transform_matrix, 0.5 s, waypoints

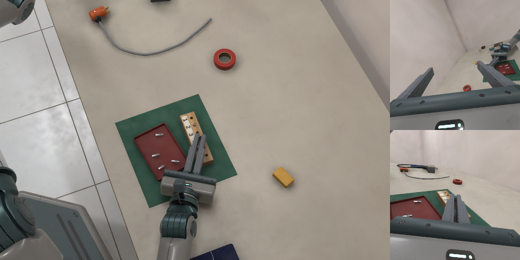R 577 -131 41, 67 73 -14, 74 -67 0, 6. L 655 295 320, 33 -94 -7, -91 -30 -29, 128. Camera 168 -772 1514, 25 40 -88, 86 -51 1
right matrix: 0.096 0.740 0.666 0.577 0.105 -0.673 0.732 -0.131 0.990 -0.001 -0.142 0.041; gripper: 0.006
left matrix: -0.256 -0.908 0.332 0.655 -0.162 -0.298 -0.941 0.295 0.953 -0.294 -0.071 0.320; gripper: 0.128

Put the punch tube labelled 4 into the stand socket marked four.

right matrix: 0.096 0.740 0.666 0.577 0.104 -0.673 0.732 -0.131 0.990 -0.001 -0.141 0.041; gripper: 0.021
left matrix: -0.256 -0.908 0.332 0.656 -0.162 -0.298 -0.941 0.294 0.953 -0.295 -0.071 0.320
